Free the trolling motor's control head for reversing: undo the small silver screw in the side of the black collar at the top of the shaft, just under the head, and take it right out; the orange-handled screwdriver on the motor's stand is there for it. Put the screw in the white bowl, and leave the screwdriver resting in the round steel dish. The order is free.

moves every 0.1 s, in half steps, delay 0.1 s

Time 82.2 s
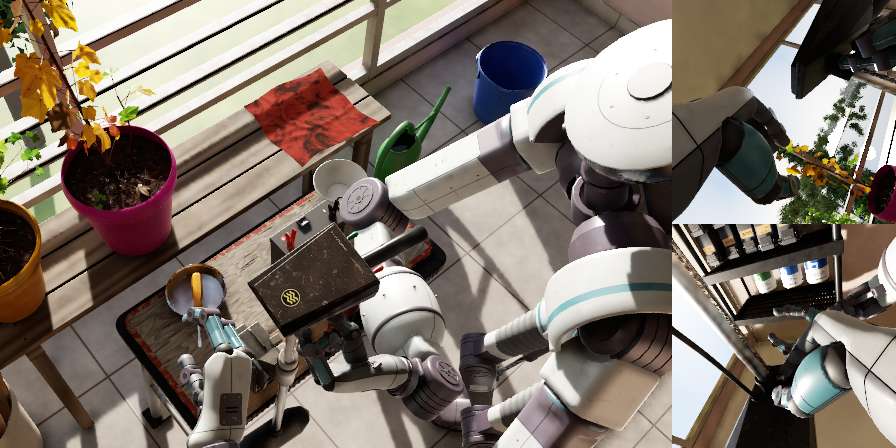C557 R504752371453432556427494432005t521544652i523584657m508554593e537813462 L462742353446545571470569434043t522474653i530410655m506410654e559811292

R474510481t500497501i501488497e496496486
R479500484i501493498
Ri500499500
Ri500502501
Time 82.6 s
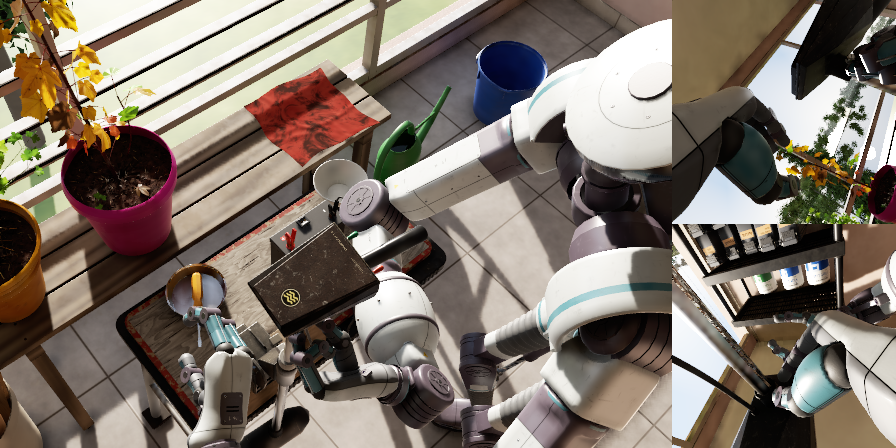C557 R500754369454432557426493433001t521542653i524572654m508554593e537813461 L462742353446545571470569434043t522474653i530410655m506410654e559811292

hold
R498498499
R488498489
R480492482
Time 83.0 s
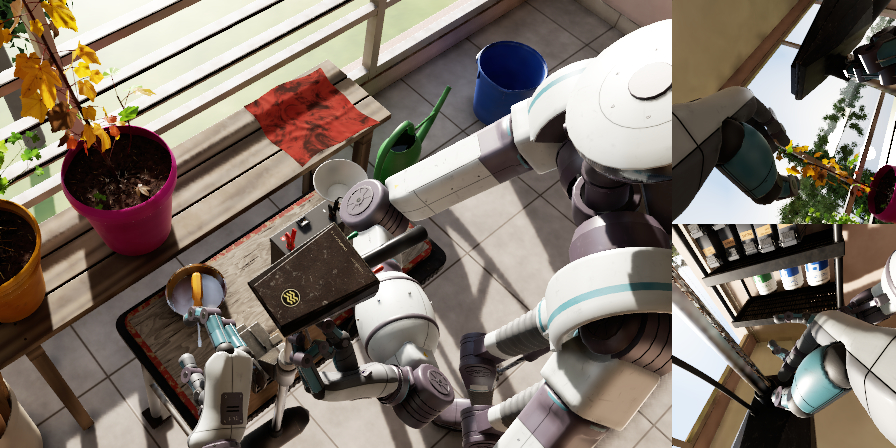C557 R500754368454432557427494432002t521541653i524574655m508554593e537813461 L462742354446545571470569434043t522474653i530410655m506410654e559811292

R486482485
R498472496t499506499
R523478520t498510498e497498512
R543494538t497511498e505508528
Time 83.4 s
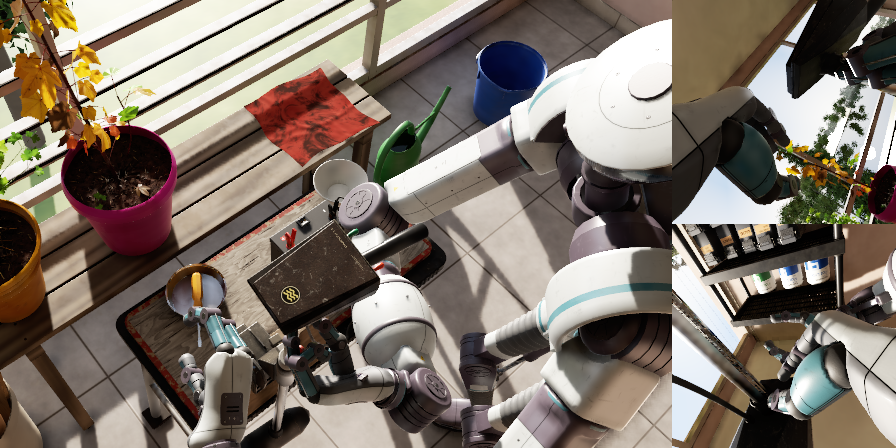C557 R499752366454432557426493433009t524534655i524574655m508554593e536812458 L462742353446545571470569434043t522474653i530410655m506410654e559811292

R537512533t496507498e509514528
R512524511e509510512
R478516483t499499500i501490498e499498490
R455500465t500496501i501489497e491486472
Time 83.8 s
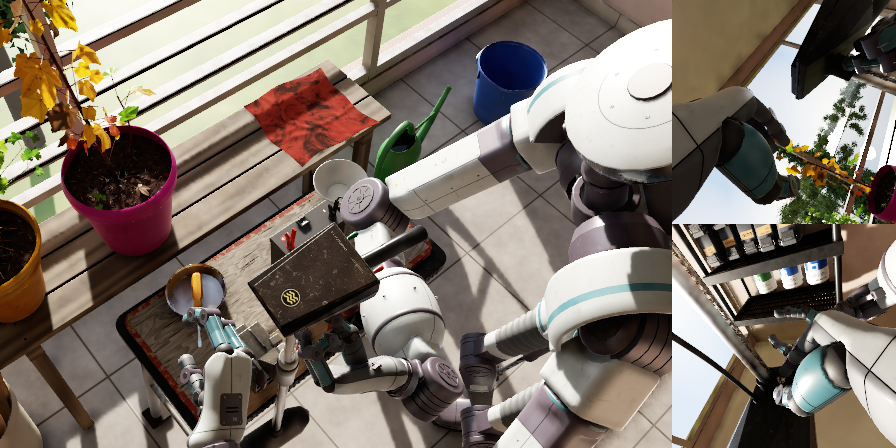C557 R504754371453432556427494432001t520546652i523580656m508554593e537814463 L462742353446545571470569434043t522474653i530410655m506410654e559811292

R464482470t501496501e488484472
R488474489i500501500e491488488
R521480516t499509498e498500511
R543494538t497512498e506510529
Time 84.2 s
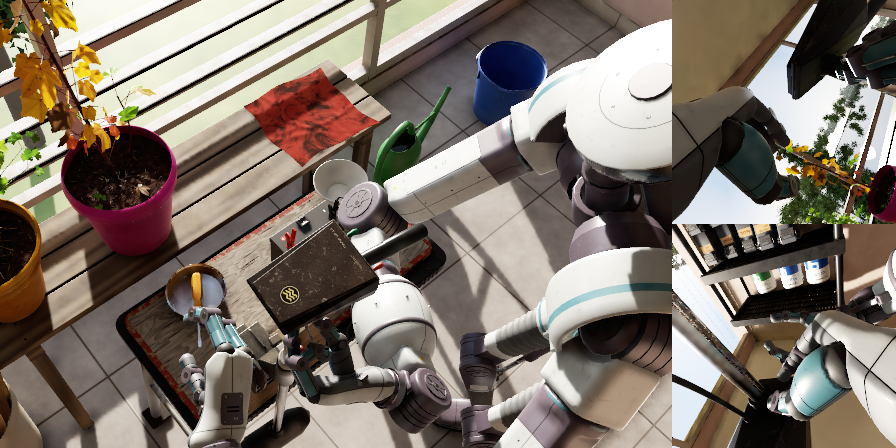C557 R499751366454432557426493433010t524534655i524573654m508555593e536812458 L462742353446545571470569434043t522474653i530410655m506410654e559811292

R536514534t497510498
R513524514t497504499
R490520494t499500500i501491498
R476508482t500497501i501488498
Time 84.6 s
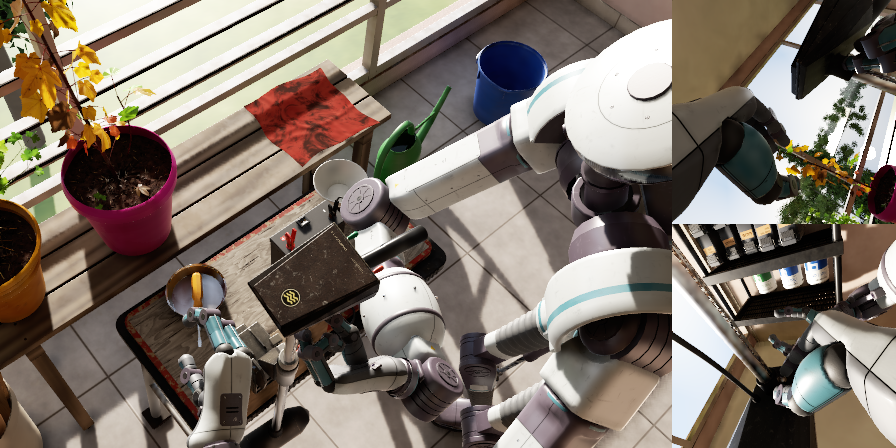C557 R504754371453432556427494432002t521546652i523581656m508554593e538814463 L462742353446545571470569434043t522474653i530410655m506410654e559811292

R479500484t501496501
R491500492i500499500
Ri500502500
hold
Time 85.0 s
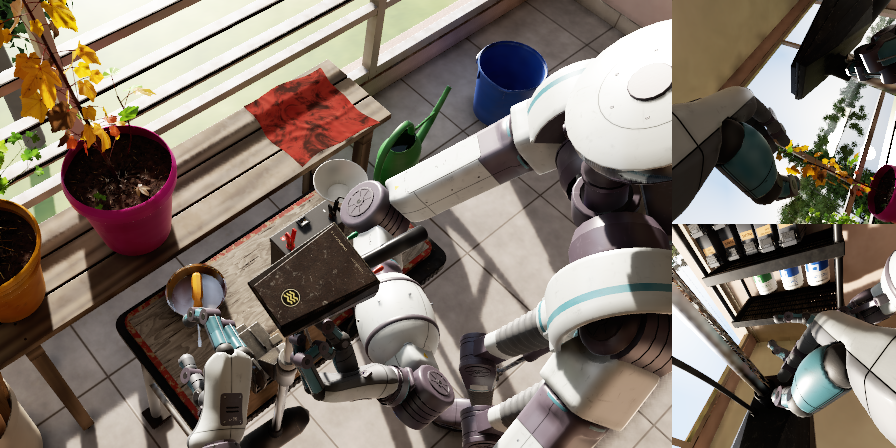C557 R501755368454432557427493432001t521542653i524572655m508554593e537814461 L462742353446545571470569434043t522474653i530410655m506410654e559811292

hold
hold
R498498499495500504500t500497500i499504500
R499498497490500513500
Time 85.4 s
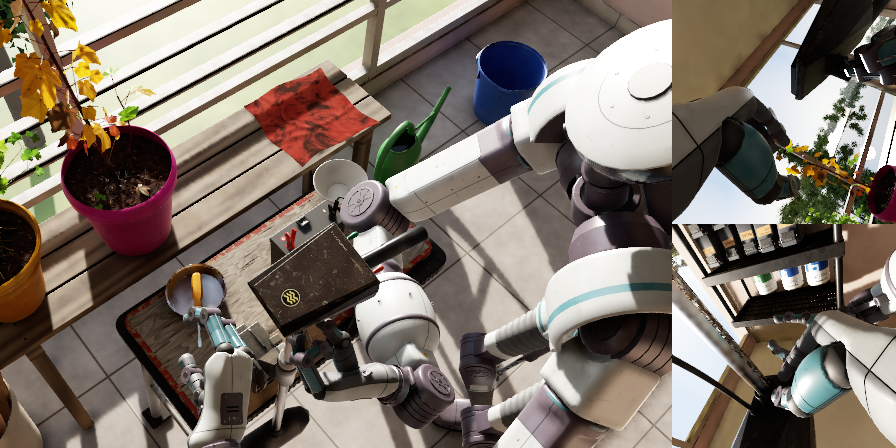C557 R501754368454432557427494432002t521542653i524574655m508554593e537814461 L462742353446545571470569434043t522474653i530410655m506410654e559811292

R499496497484498521500t500497500e489486491
R498494499481498526500i500501500
R498492499480498527500
R499494497480498527500
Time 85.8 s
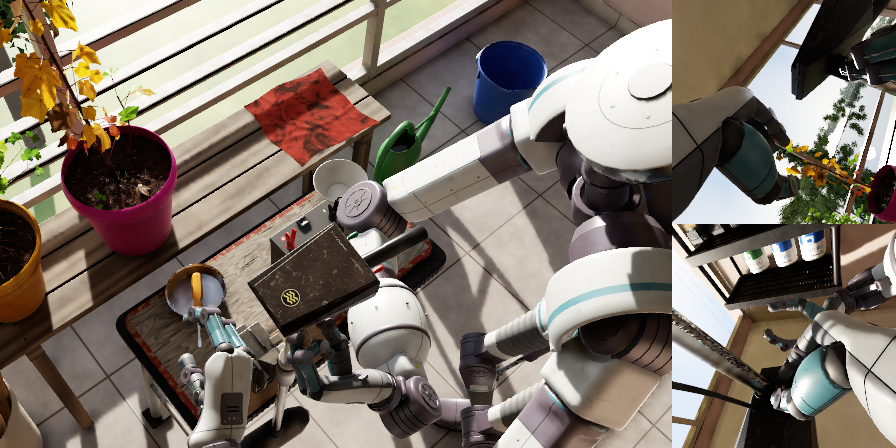C557 R501753369464433565430474434007t521539653i523578655m508555593e536811459 L462742353446545571470569434043t522474653i530410655m506410654e559811292

R499492497481498526500
R498494499484498521500
R498496499487498515500
R500498500491500511500
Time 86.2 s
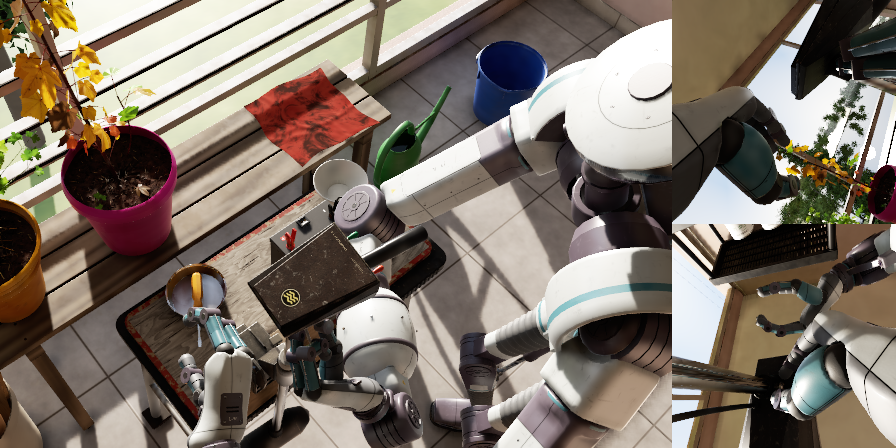C557 R501752369475436573437454438007t521539653i524578655m508555593e534809455 L462742353446545571470569434043t522474653i530410655m506410654e559811292

R500498500
R500498500499500502500
hold
R500500500t500504500i500498500
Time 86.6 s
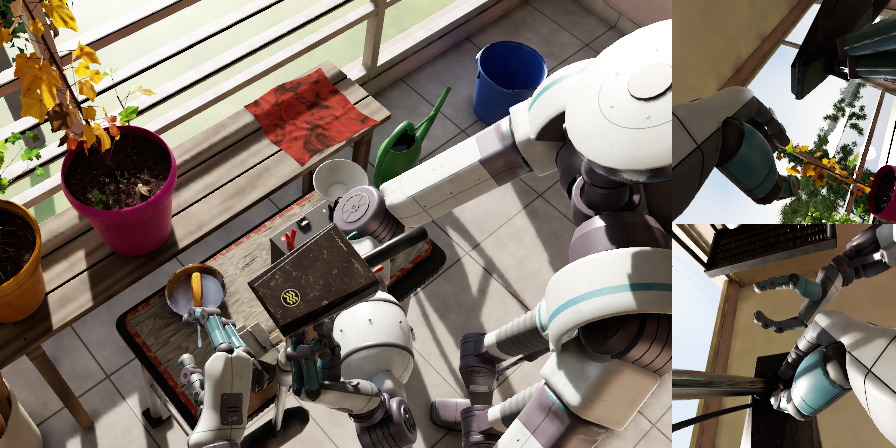C557 R501752369477438575439449439007t521539653i524578655m508555593e534808453 L462742353446545571470569434043t522474653i530410655m506410654e559811292

Rt500505500i500496500
Rt500505500
Rt500505500i500496500
Rt500500499i500496500
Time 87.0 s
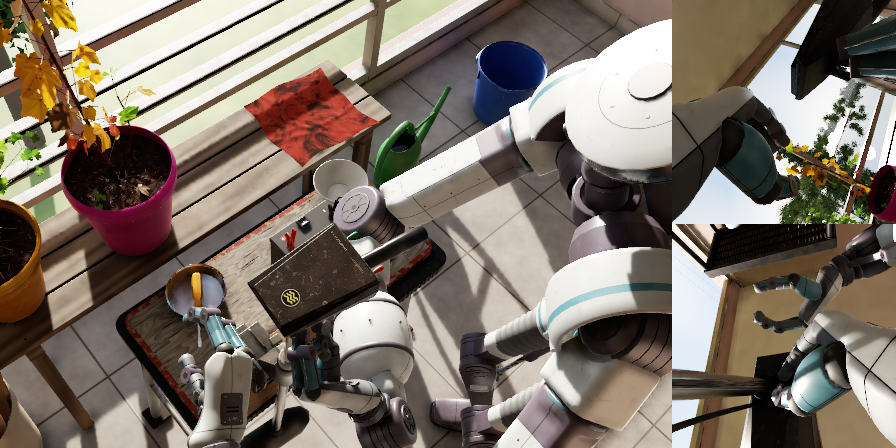C557 R501752369477438575439449439001t521543653i524574655m508554593e534808453 L462742353446545571470569434043t522474653i530410655m506410654e559811292

Rt500499499i500496500
Rt500502500i500499500
Rt500506499i500497499m500500499
Rm500499496
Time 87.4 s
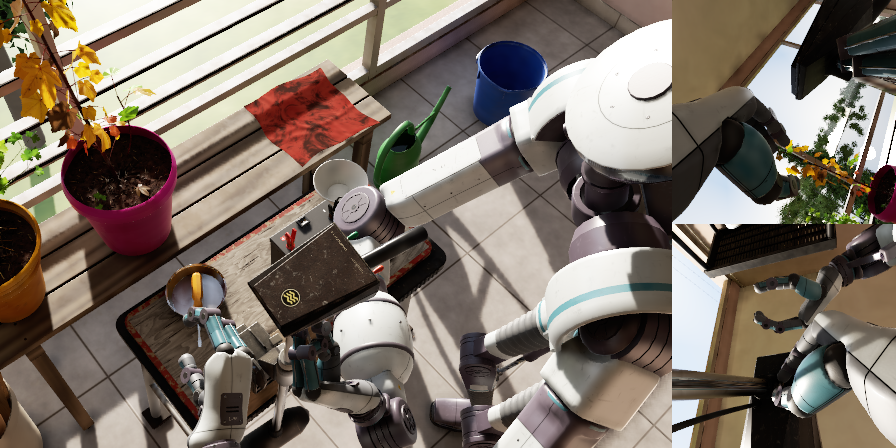C557 R501752369477438575439449439000t521542653i524572655m508554593e534808453 L462742353446545571470569434043t522474653i530410655m506410654e559811292

hold
Rm500500496
Rm500500497
Rm500500497
hold
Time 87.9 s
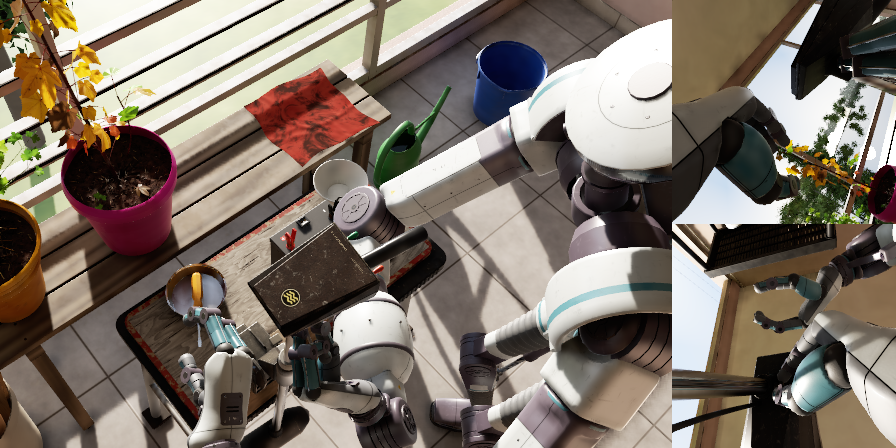C557 R501752369477438575439449439000t521544653i524572655m508554587e534808453 L462742353446545571470569434043t522474653i530410655m506410654e559811292

hold
R501500503510502487500i500496499m500501498e499502513
R502500504518504476500
R504500505524504470500t501505499i501496499
R504500505524502470500t501506498m500500498
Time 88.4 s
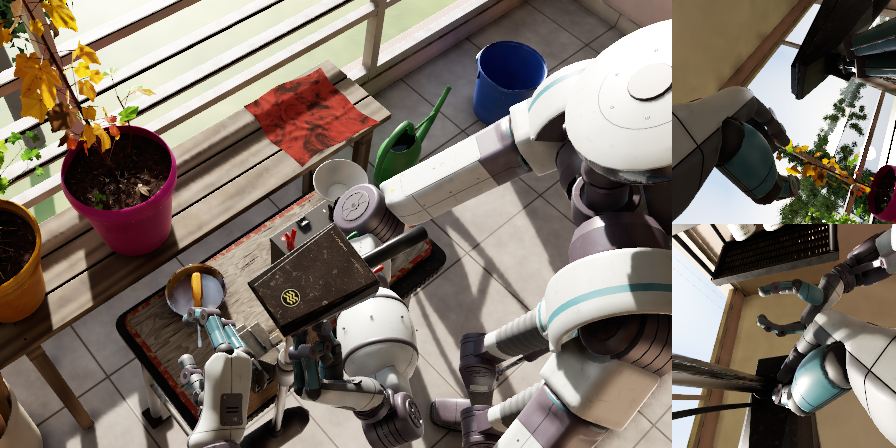C557 R501752369473435571434459437000t521544653i524571655m509555585e534809455 L462742353446545571470569434043t522474653i530410655m506410654e559811292

R504500505522502469500t501507498i501495498m500500498
R502498504521504471500t500508498i501494498m500500497e508510514
R502498504523504472500m500501497
R502498504523504472500m500501497
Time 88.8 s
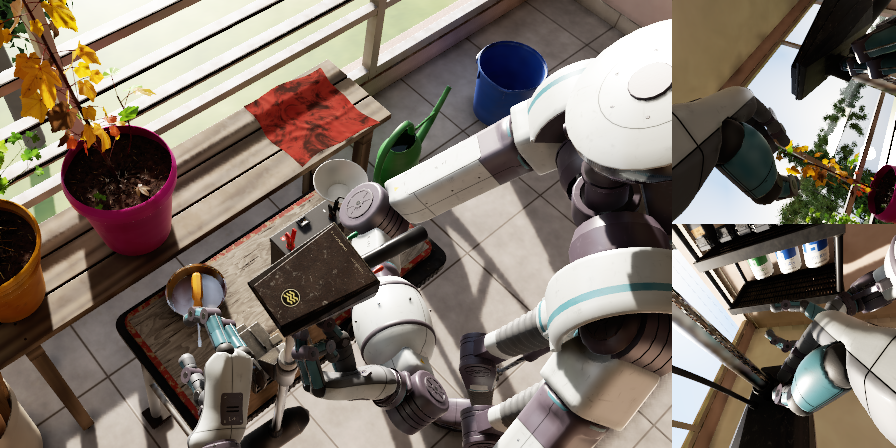C557 R501752369459432561426486434000t522545653i525571655m509555582e537813459 L462742353446545571470569434043t522474653i530410655m506410654e559811292

R502498504522504469500
R502496504521504471500
R501498503513502482500
hold
